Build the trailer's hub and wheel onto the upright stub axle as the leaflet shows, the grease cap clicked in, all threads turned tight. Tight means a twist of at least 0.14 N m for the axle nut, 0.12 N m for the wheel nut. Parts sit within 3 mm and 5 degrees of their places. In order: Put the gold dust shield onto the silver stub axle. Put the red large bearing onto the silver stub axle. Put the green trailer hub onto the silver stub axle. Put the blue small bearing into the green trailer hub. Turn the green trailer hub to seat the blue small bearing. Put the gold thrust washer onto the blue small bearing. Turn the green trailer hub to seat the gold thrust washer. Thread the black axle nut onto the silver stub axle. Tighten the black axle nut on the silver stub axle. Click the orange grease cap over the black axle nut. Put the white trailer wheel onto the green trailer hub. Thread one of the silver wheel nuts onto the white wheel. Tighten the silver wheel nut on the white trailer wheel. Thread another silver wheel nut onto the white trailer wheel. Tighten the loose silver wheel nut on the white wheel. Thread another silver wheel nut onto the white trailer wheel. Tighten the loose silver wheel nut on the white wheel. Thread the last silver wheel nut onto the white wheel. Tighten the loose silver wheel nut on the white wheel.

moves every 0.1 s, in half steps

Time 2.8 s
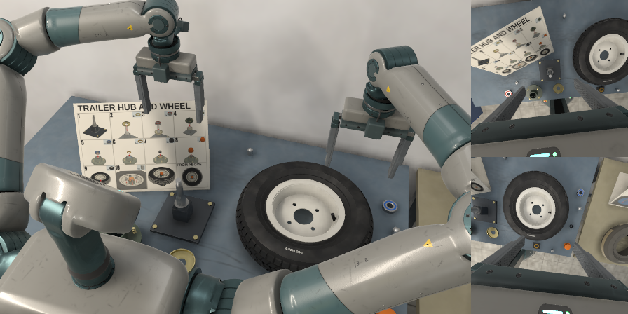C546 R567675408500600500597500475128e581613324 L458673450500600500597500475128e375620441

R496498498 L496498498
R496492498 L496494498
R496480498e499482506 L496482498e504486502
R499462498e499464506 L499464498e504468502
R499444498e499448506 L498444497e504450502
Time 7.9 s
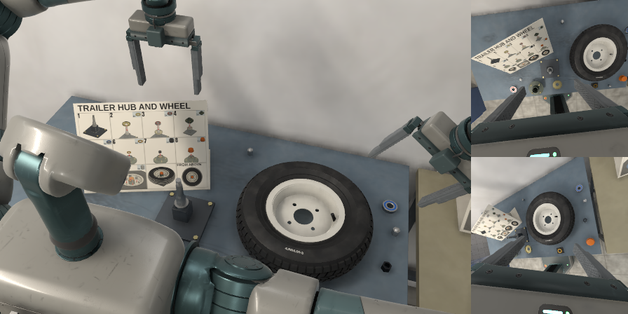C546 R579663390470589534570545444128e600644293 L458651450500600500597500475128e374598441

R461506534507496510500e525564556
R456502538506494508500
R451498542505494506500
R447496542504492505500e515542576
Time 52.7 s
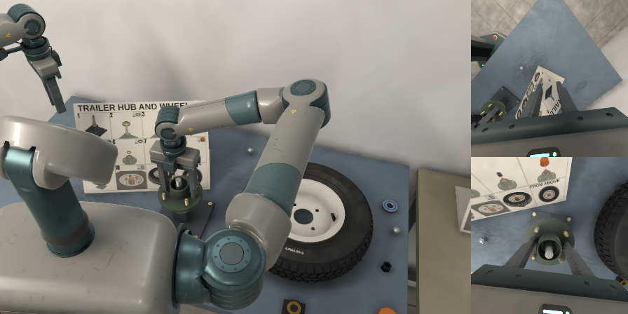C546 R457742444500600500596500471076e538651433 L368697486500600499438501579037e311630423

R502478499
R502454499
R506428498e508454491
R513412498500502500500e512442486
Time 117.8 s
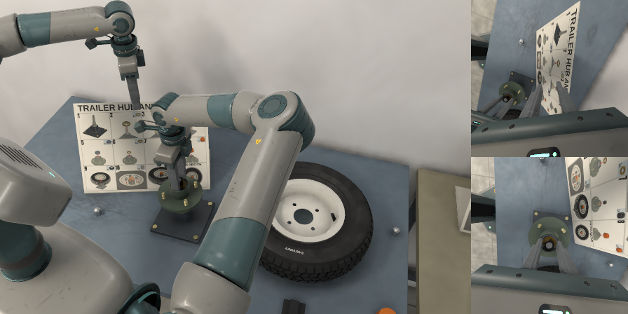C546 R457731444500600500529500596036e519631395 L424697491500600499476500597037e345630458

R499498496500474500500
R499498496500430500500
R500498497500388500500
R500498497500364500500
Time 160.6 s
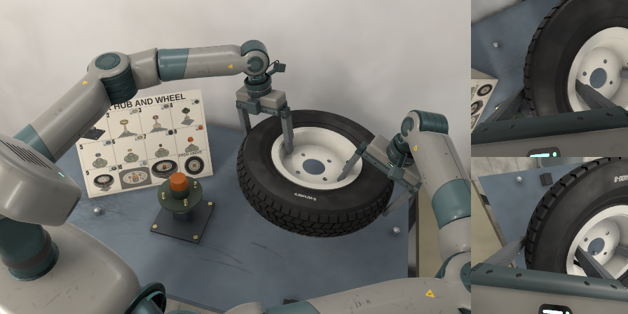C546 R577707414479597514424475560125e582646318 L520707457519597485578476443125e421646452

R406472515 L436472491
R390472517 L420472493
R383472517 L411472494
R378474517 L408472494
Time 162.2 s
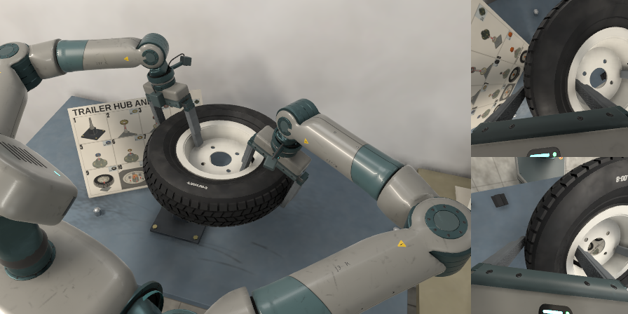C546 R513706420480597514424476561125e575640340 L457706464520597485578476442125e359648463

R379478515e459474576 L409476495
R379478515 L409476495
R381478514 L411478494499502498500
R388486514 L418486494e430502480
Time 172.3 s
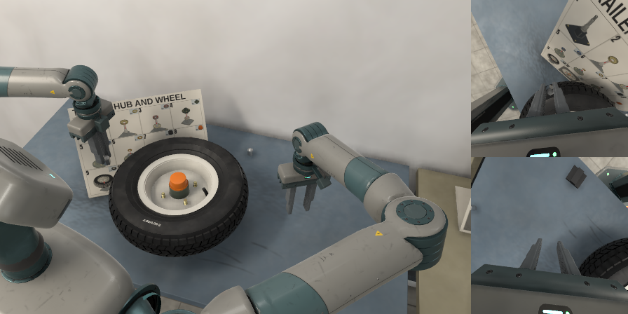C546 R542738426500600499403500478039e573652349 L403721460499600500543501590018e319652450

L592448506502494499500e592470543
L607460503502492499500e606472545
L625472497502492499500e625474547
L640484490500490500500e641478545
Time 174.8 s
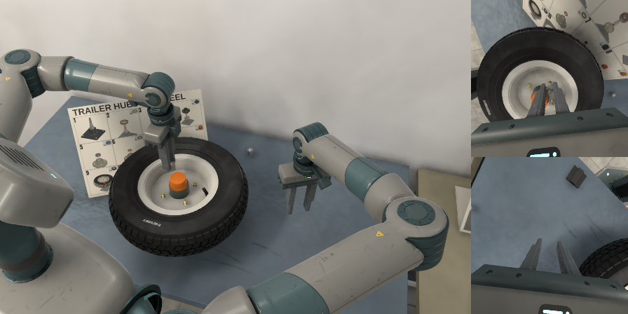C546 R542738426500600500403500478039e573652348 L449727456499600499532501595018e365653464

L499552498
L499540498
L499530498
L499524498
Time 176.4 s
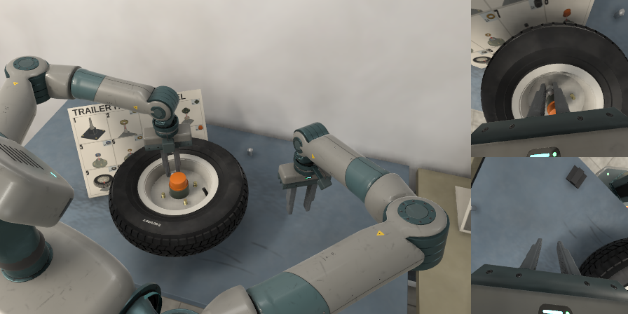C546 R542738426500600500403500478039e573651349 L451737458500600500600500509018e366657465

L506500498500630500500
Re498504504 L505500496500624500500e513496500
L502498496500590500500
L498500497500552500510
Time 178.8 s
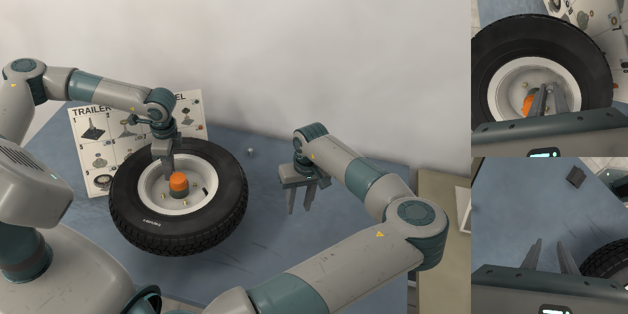C546 R542738426500600500403500478039e573652348 L448737455499600499506501600018e365659465

L501498504502548499500e507494500
L500498507502592499500
L503498510502628499500
L504498509500644500500
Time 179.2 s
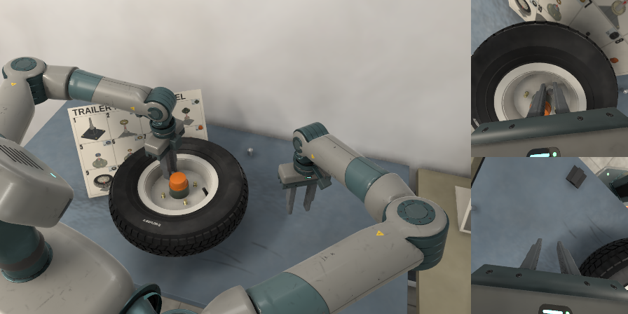C546 R542738426500600500403500478039e573651349 L449737457499600500553501585018e365658465

L506498508500648500500
L508498507500648500500e510498500
L510498503500648500500e516494501
L508498501500648500500e516494501
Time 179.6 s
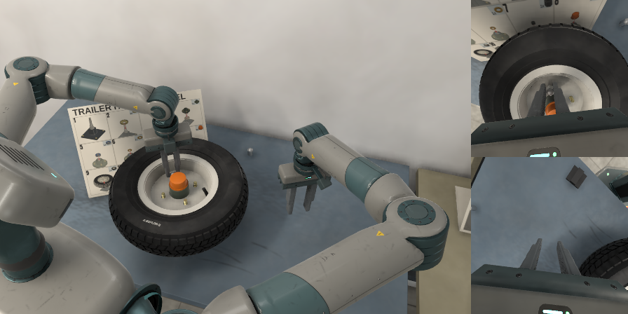C546 R542738426500600500403500478039e573651348 L450737458499600500598501518018e366658465

L509498498502648499500
L506498495500642500500
L504498495500602500500
L499498496500558500500
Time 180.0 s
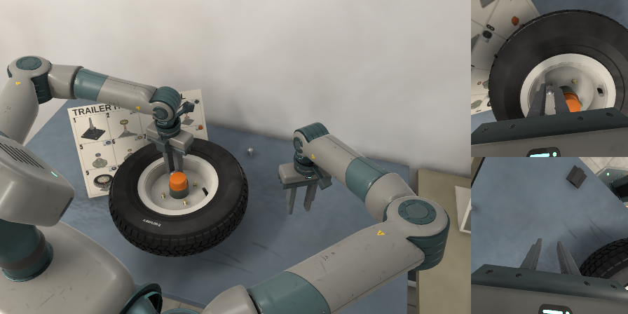C546 R542738426500600500403500478039e573651348 L452737457500600500586500449018e368657465

hold
hold
hold
L494498499
hold
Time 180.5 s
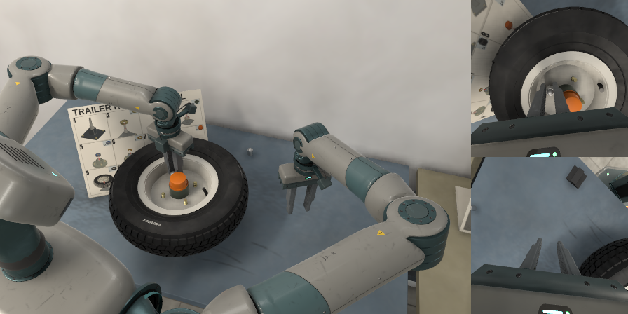C546 R542738426500600500403500478039e573651348 L452737457500600500583500444018e368657465

L494498499500498500510
L494498499500498500507
hold
hold
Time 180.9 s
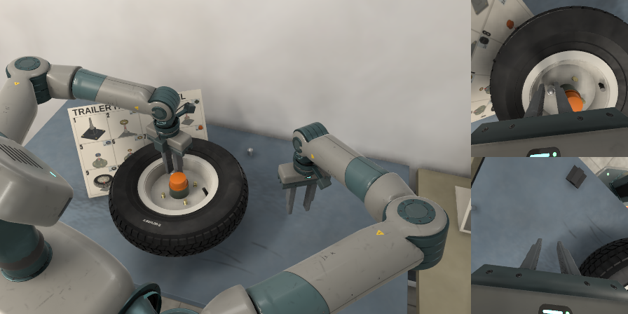C546 R541737426500600500403500478039e573651349 L452737458500600500583500445026e367657465

L499498498500476500500
L494498499501430502500
Re498506504 L490498500500388500500e500498500
L487498500500364500500
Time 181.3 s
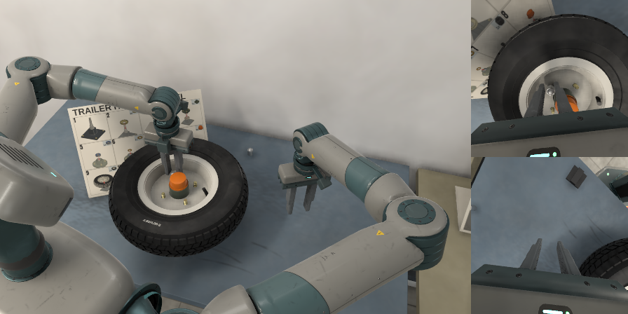C546 R542738426500600500403500478039e573651349 L451737458500600501596500471025e367657465

L489498498500356500500
L489498496500352500500
L490498493500352500500
Re498506504 L490498493500352500500e496502501
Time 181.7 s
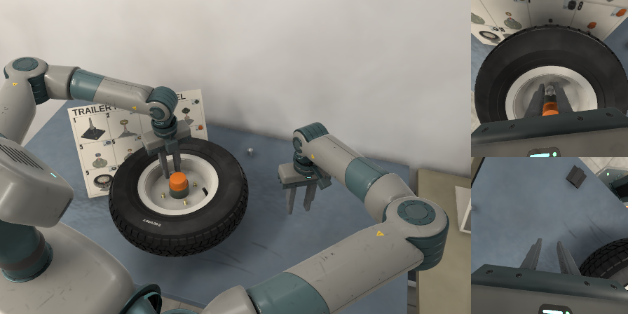C546 R542738426500600500403500478039e573651348 L450737457499600500586500551025e366658465

L491498492500352500500e497500500
L493498490500350500500
L494498489500376500500
L497498492500420500500
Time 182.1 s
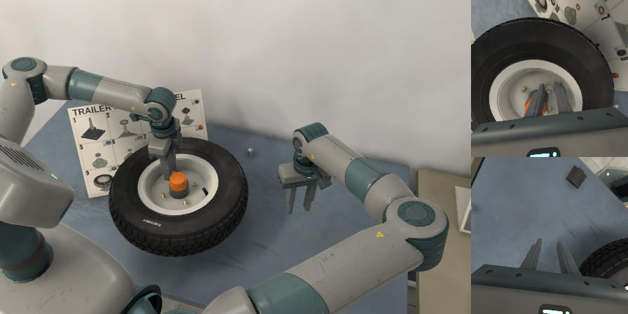C546 R542738426500600500403500478039e573652348 L448737456499600500516500599025e365658465

L498500494500464500475
hold
hold
hold
L500498503502524499500
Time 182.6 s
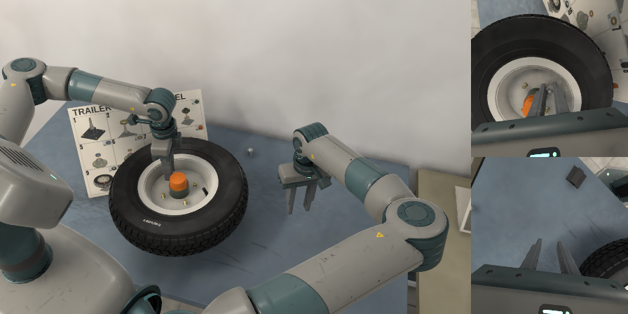C546 R542738426500600500403500478039e573652348 L448737455499600499507501600018e365658465

L502498506502570499500
L504498509500612500500e506498501
L504500509500638500500e506496501
L506500508502646499500e510494500
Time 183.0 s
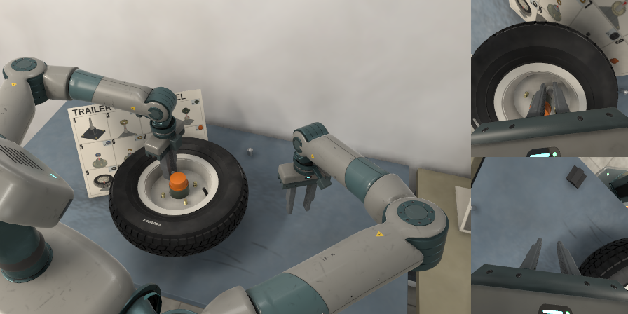C546 R542737426500600500403500478039e573652348 L449737457499600500552501585018e365658465

Re498498504 L508500507500650500500e509496498
L510498503500648500500e516500501
L508500501500650500500e513500500
L509500498500648500500
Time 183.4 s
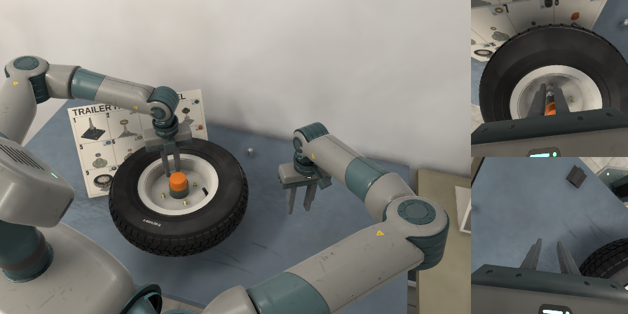C546 R542738426500600500403500478039e573651348 L450737458499600501596501528018e367657465

L509500496500648500500
L505498494500624500500
L501498494500580500500
L498498497500538500510
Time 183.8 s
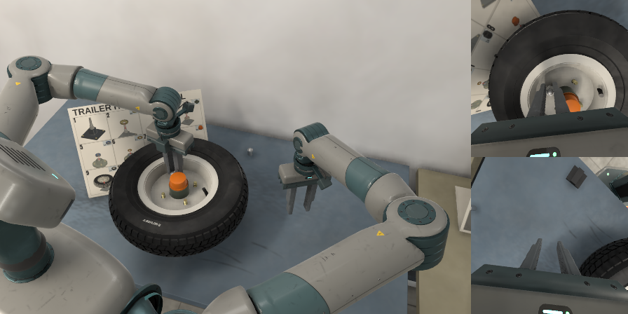C546 R542738426500600500403500478039e573651348 L452737458500600501586500449018e368657465

L496498498500512500507
L496498498
hold
L497500500500474500500
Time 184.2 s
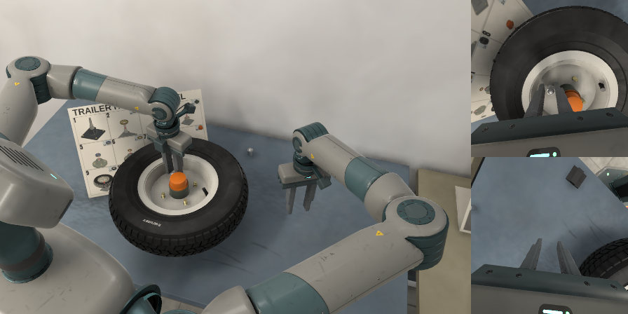C546 R541737426500600500403500478039e573651349 L452737457500600501583500444025e368657465

L494498499500430500500
L490498500500388500500e497500500
L489498498500364500500e497500500
L489498498500356500500e500498500
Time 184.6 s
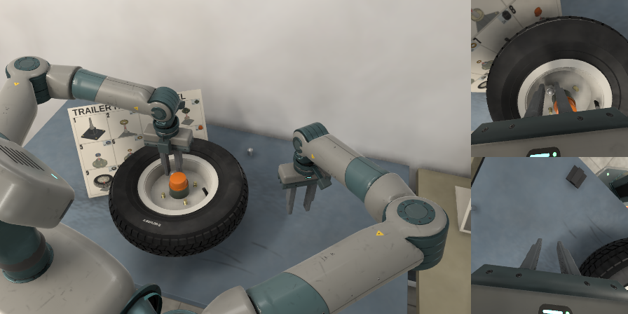C546 R542738426500600500403500478039e573651348 L451737458500600501600500491025e367657465

L489498496500352500500e497500500
L488498494500352500500
L488500491500352500500
L491498492500352500500
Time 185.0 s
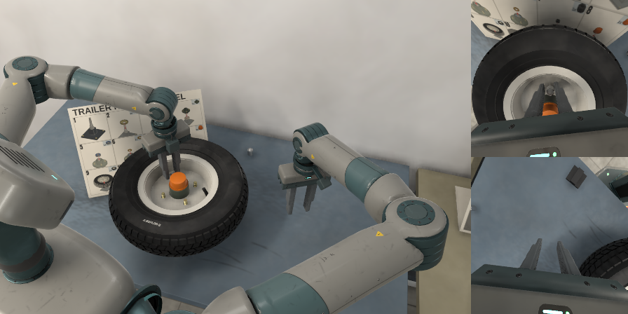C546 R542738426500600499403500478039e573652348 L449737457499600500581500559025e366657465

L494498489500350500500
L496498491500376500500
L497498492500420500500
hold
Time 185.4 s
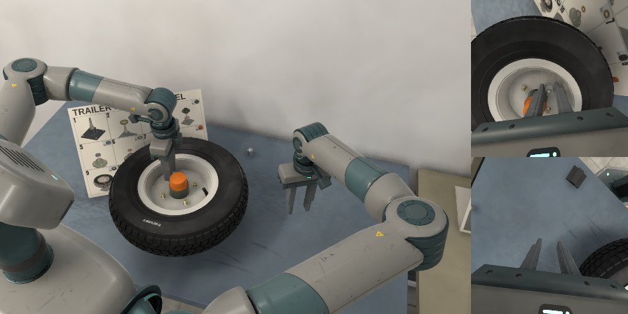C546 R542738426500600500403500478039e573651348 L448737456499600500512500599025e365659465

hold
hold
hold
L499498498502500499475
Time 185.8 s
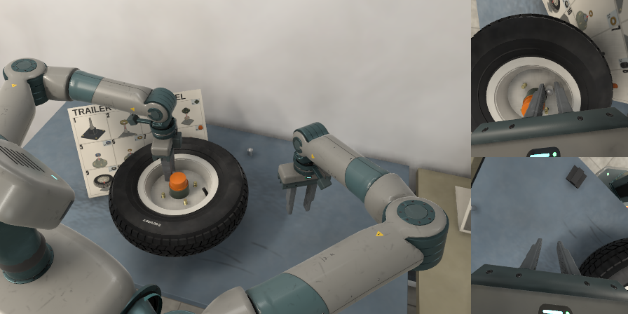C546 R542738426500600500403500478039e573651348 L448737456499600500506501600025e365659465

hold
hold
L501498502500500500500
L500498503500508500500
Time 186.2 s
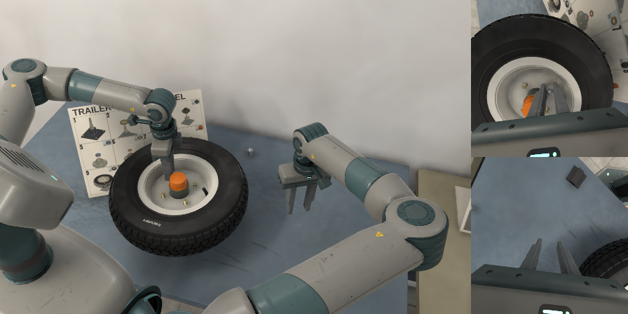C546 R542738426500600500403500478039e573651348 L448737455499600500506500600018e365659465

L501498504500546500500e503492500
L500498507500592500500
L504498509500626500500
L504498509500642500500
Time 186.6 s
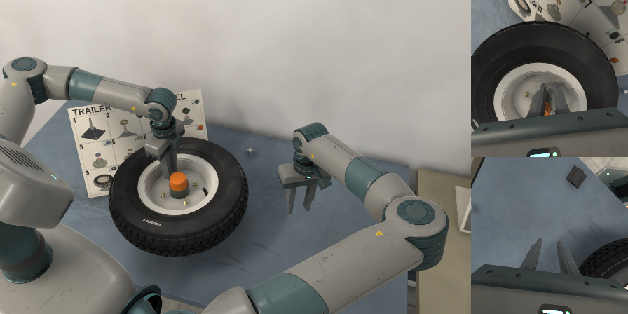C546 R542738426500600500403500478039e573651349 L449737456499600500544501590018e365658465

L508498507500648500500e506498501
L508498504500648500500e508500501
L508498501500648500500e513498500
L507498500500648500500
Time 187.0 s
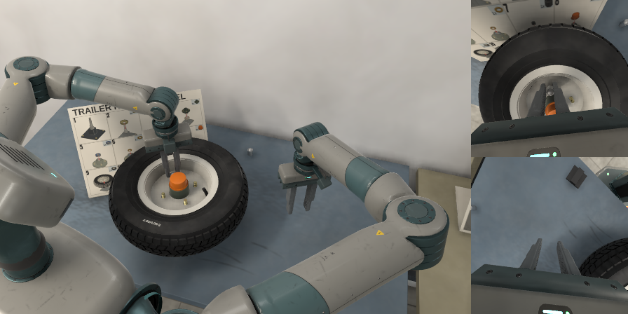C546 R542738426500600500403500478039e573651349 L450737458500600501598500518018e366657465

L508498497500650500500
L506498495500642500500
L504498495500602500500e510498500
L499498496500558500510
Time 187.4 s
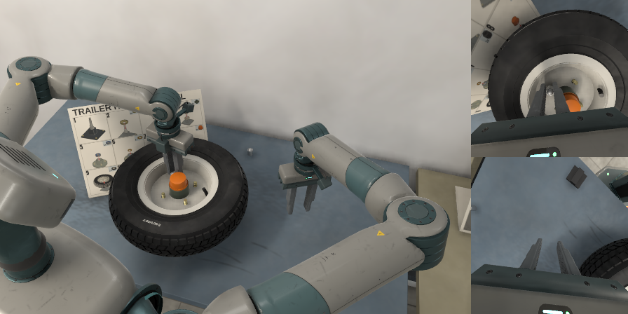C546 R542738426500600500403500478039e573651348 L452737458500600501588500453018e368658465

L495498496500522500507
L496498498
hold
L499500498498492501500
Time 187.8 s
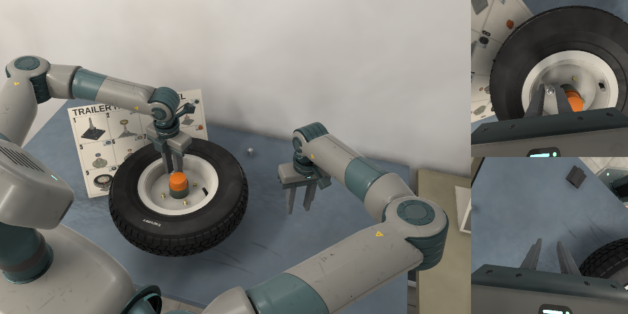C546 R542738426500600500403500478039e573651348 L452737457500600501583500445025e367657465

L496500498498454501500
L493498500500408500500
L490498500500374500500
L487498500500358500500e497502500
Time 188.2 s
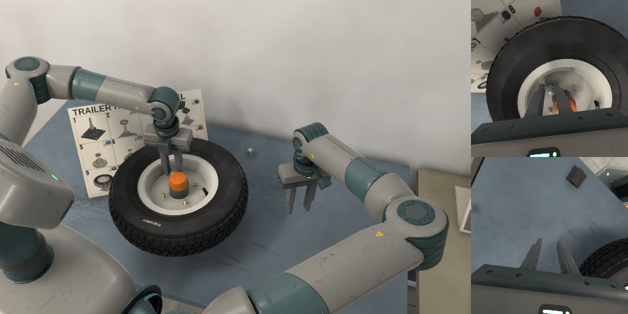C546 R542738426500600500403500478039e573651348 L451737458500600500600500490025e367658465

L488498497500354500500e497498500
L489498496500352500500
L490498493500350500500
L491498492500350500500
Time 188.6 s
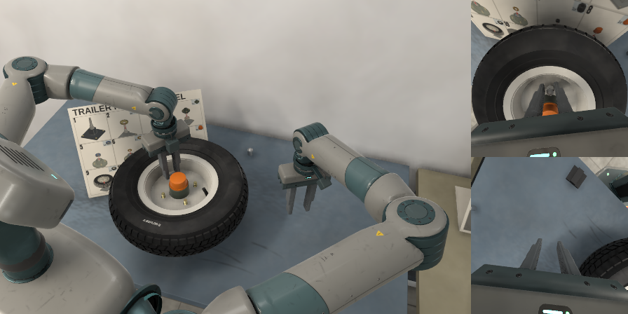C546 R542738426500600500403500478039e573651348 L449737457500600500574500567025e366657465

L492498489500350500500
L494498489500360500500
L496498491500398500500e503502500
L498498494500444500475
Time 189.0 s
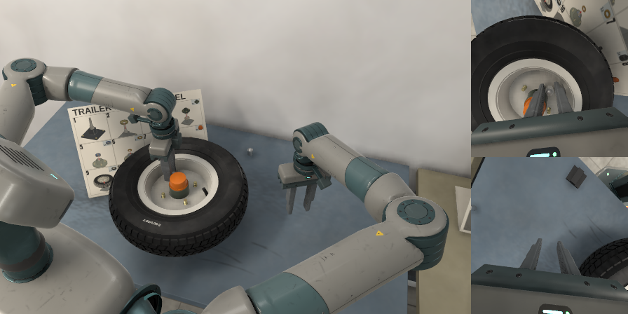C546 R542737426500600500403500478039e573651348 L448737456499600500511500599025e365659465

hold
L499498498500494500500
hold
L501498502500508500500
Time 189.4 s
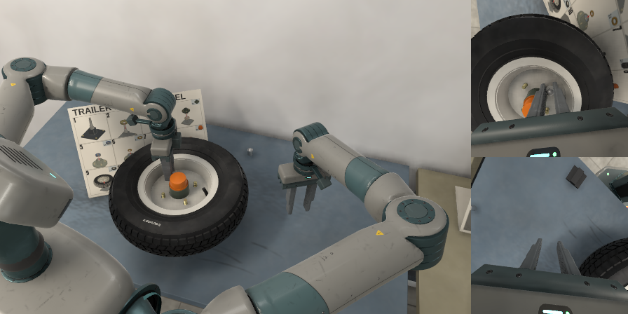C546 R542738426500600500403500478039e573651349 L448737455499600499506501600018e365658465

L501498504502546499500
L502498506502592499500
L503498508500628500500
L506498508500644500500e508498501
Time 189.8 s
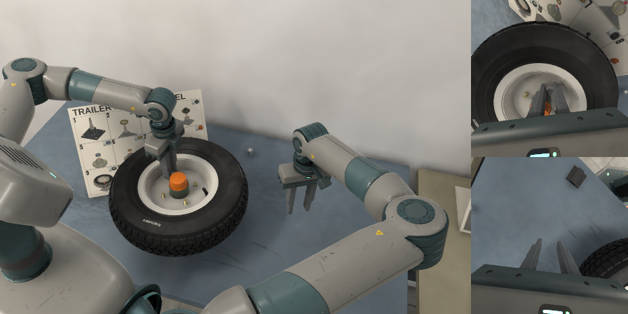C546 R542738426500600500403500478039e573651349 L449737457499600500553501585018e365658465

L506498505500648500500e510494500
L508498504500648500500e508494501
L508498501500648500500e513496500
L509498498500648500500
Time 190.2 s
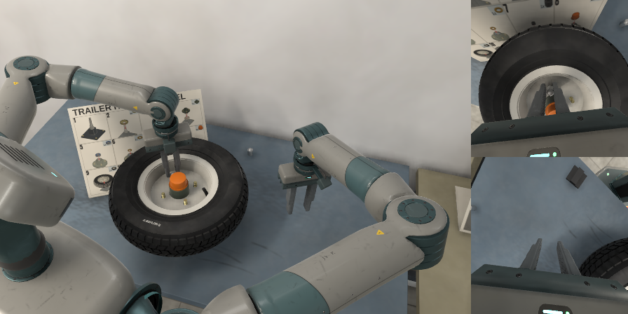C546 R542738426500600500403500478039e573651349 L450737458500600501598500518018e366657465

L506498495500648500500
L505498494500642500500
L502498493500604500500
hold
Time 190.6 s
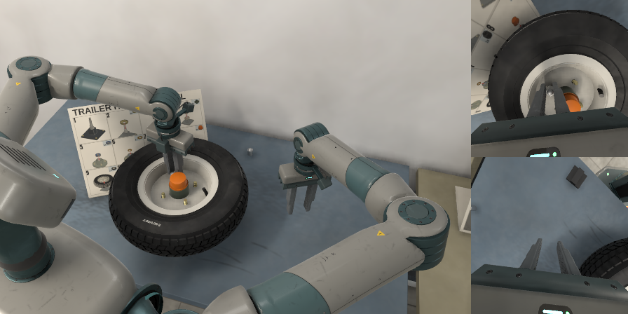C546 R542738426500600500403500478039e573651348 L452737458500600501586500449018e368657465

hold
hold
hold
hold
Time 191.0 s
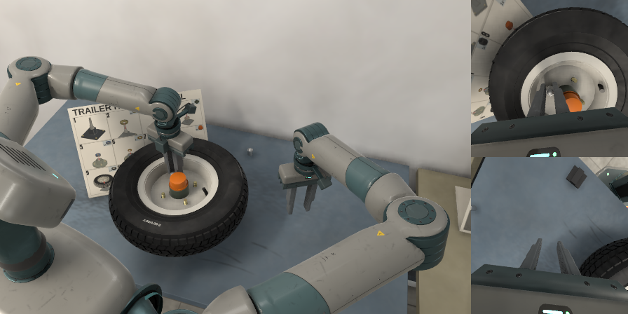C546 R542738426500600500403500478039e573651348 L452737458501600501583500445018e368658465

L492498496498500501510
L492498496498500501507
L496498498
hold
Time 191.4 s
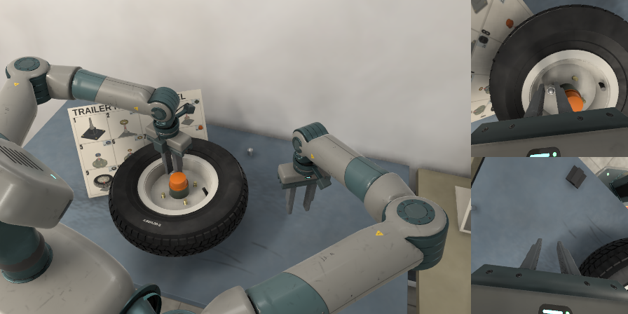C546 R541737426500600500403500478039e573651349 L451737457500600500583500444025e367658465

L497500500501474502500
L496498501501430502500e503500500
L490498500500388500500
L487498500500364500500e494498499
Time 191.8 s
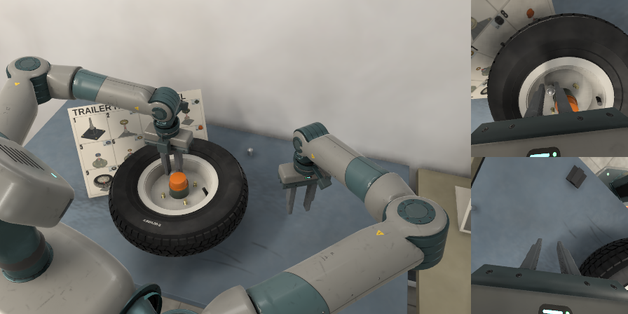C546 R542738426500600500403500478039e573651349 L451737458500600500598500481026e367658465

L486498498500356500500
L488498497500352500500
L489498496500352500500
L490498493500352500500
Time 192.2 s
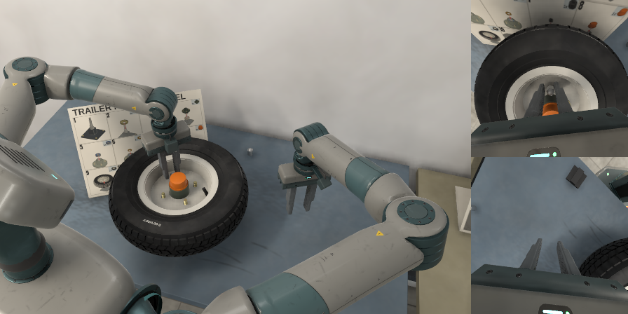C546 R542738426500600500403500478039e573651348 L449737457499600500581500559025e366658465

L491498492500352500500e497502500
L493498488500350500500
L496498488500376500500
L497500492500420500500
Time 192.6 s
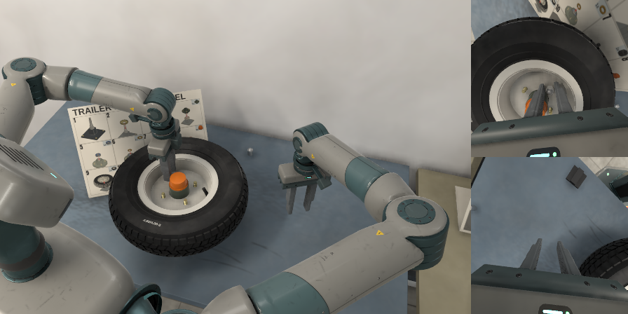C546 R542738426500600500403500478039e573651349 L448737456499600500516501599025e365658465

L498498497500464500475
hold
L500498500
hold
L501498502502524499500
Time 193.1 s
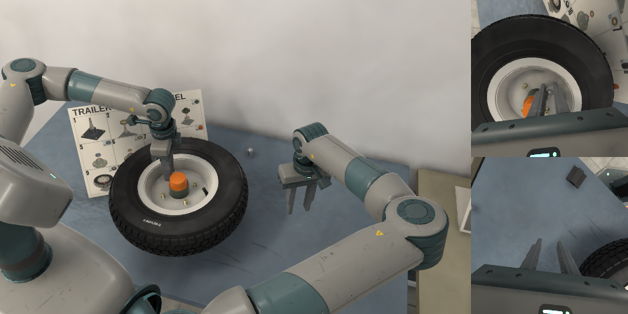C546 R542738426500600500403500478039e573651349 L448737455499600499506501600018e364658465

L502498506502570499500
L503498508502612499500e506498501
L506498508500638500500e512492499
L508498507500646500500
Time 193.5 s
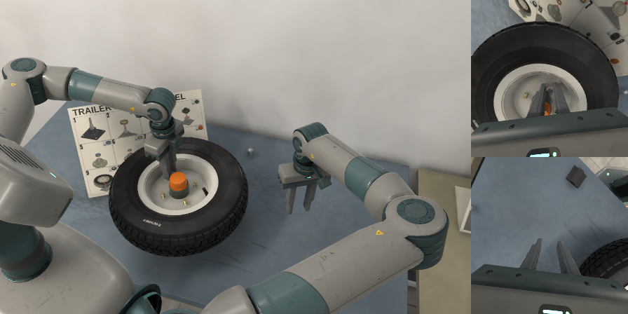C546 R542738426500600500403500478039e573651349 L448737457499600500553500585018e365658465

L508498504500648500500
L508498501500648500500
L509498498500650500500
L508498494500650500500e513498500
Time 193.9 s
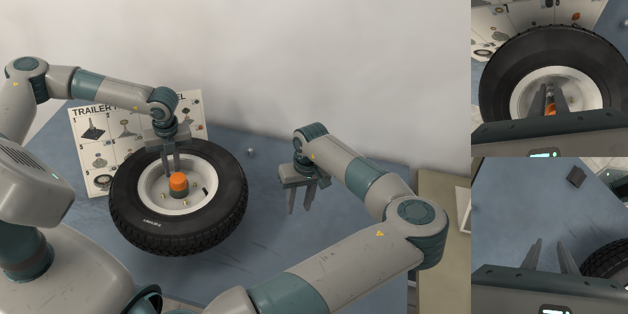C546 R542738426500600499403500478039e573651348 L450737458500600501598500518018e366658465

L507498492500650500500e513494500
L504498492498624501500
L498498491498580501500
L495498494498538501510
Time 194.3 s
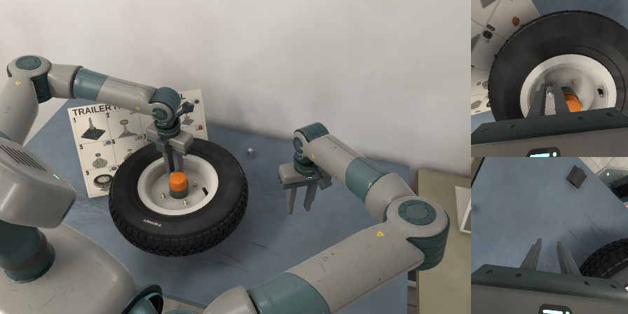C546 R542738426500600500403500478039e573651348 L452737458501600501588500453018e368657465

L494498495498514501507
hold
hold
L497500500500474500500
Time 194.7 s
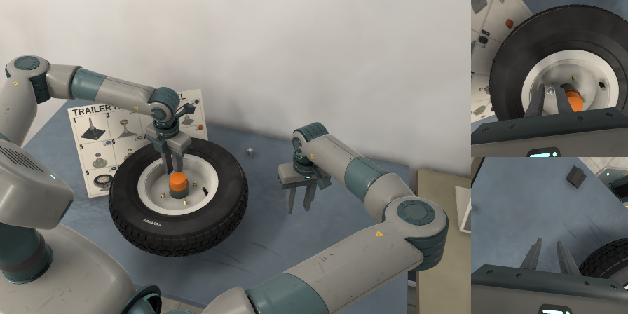C546 R541737426500600500403500478039e573651348 L451737457500600500583500444025e367657465

L493500500500430500500
L490498500500388500500
L489498498500364500500
L489498498500354500500e497500500
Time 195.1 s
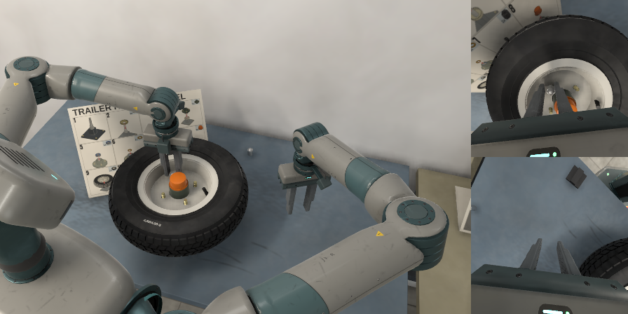C546 R542738426500600500403500478039e573651348 L451737457500600500598500480026e366658465

L488498497500352500500
L489498496500352500500
L488498491500352500500
L490498490500350500500
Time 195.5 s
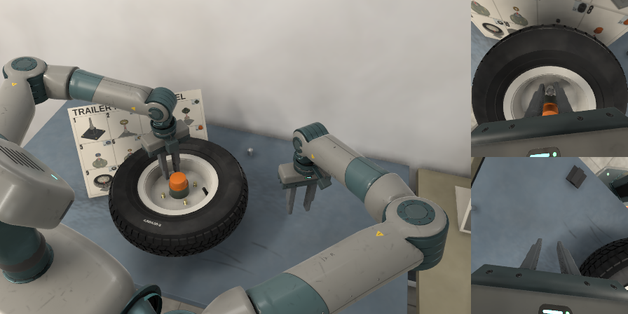C546 R542738426500600500403500478039e573651348 L449737457500600500574500567025e365658465

L492498489500350500500
L496498491500376500500e503504500
L498498494500422500500e507500500
L499498496500464500500
